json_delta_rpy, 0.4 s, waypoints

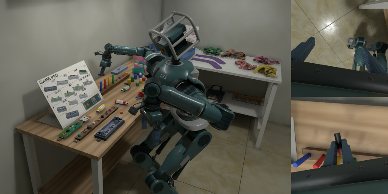R 315 -585 109, 26 -13 -96, -48 -88 -1, 13. L 352 432 237, 0 0 -100, 0 -100 0, 110. Base. Camera 718 1233 838, -35 -83 -44, -93 37 5

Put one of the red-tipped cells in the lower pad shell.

{"right": {"position": {"x": 27.3, "y": 158.1, "z": 8.7}, "rotation": {"roll": -0.3, "pitch": 0.1, "yaw": 18.9}, "grip": 0.07}, "left": {"position": {"x": -0.2, "y": -0.2, "z": -0.1}}, "base": {"forward": -0.2, "left": 0.1, "turn_left": 0.0}}
